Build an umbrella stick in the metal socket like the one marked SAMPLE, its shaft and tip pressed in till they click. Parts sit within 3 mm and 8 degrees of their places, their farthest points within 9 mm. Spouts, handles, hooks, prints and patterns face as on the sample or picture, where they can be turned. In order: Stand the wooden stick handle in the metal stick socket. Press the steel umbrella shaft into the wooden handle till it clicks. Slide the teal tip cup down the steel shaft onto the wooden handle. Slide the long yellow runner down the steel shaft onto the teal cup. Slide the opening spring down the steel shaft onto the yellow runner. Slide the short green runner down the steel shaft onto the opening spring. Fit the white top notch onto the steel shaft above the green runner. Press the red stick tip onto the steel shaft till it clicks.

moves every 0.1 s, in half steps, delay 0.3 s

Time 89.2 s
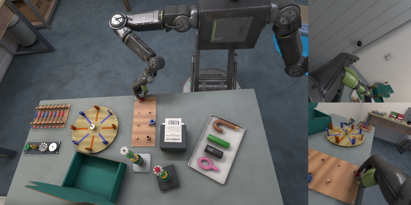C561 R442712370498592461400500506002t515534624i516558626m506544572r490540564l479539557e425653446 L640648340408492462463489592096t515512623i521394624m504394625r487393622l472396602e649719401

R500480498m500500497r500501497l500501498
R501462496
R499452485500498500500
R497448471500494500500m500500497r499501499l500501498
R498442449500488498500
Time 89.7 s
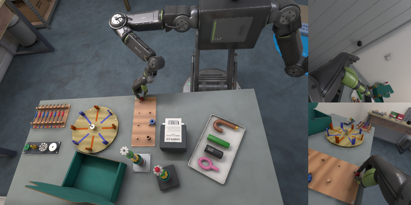C561 R442710370498592461400500506002t515534625i516558626m507544568r490540560l479539555e425652446 L640648340408492462463489592096t515512623i521394624m504394625r487393622l472396602e649719401

R496434428500484498500
R494430415500482500500
R497430412500480500500e520560408
R497428412500480502500r500501499e515514413
R496426414500480502500e517496414
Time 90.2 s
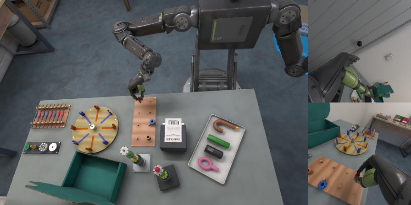C561 R442695359501592461400501499002t515534625i516558626m507544565r490541558l478541552e426665441 L640648341408492462463489592096t515512623i521394624m504394625r487393622l472396602e649719401

R496426416498480502500
R496428416498480500500
R494430415498480500500
R493430417498482502500
R495432420498482502500
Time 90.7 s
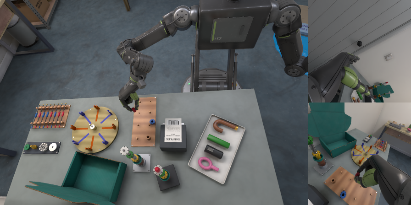C561 R441676336508592462402501481002t515534625i516558626m507544565r490542557l478541552e431672416 L640648340408492462463489592096t515512623i521394624m504394625r487393622l472396602e648719402

R496436424498482502500
R495440430498484502500
R494442434498486502500
R496446438498486500500
R497450442498488500500
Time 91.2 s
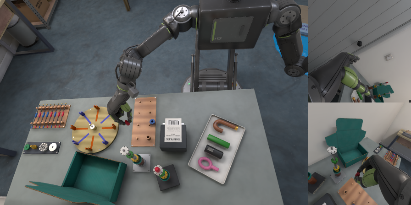C561 R440658314515592465407501463002t515534625i516558626m507544565r490542557l478541552e440664395 L640648340408492462463489592096t515512623i521394624m504394625r487393622l472396602e648719402

R496454446496490501500
R495458452496490501500
R495468464498492500500
R496480479498496500500
R498490491
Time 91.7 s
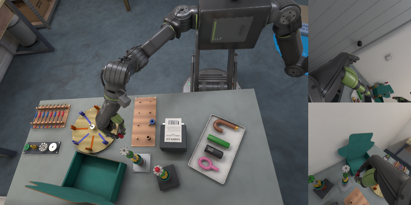C561 R439644297519592467412501452002t515534625i516558626m507544565r490542557l478541552e451650383 L640648340408492462463489592096t515512623i521394624m504394625r487393622l472396602e648719402

hold
hold
hold
hold
hold
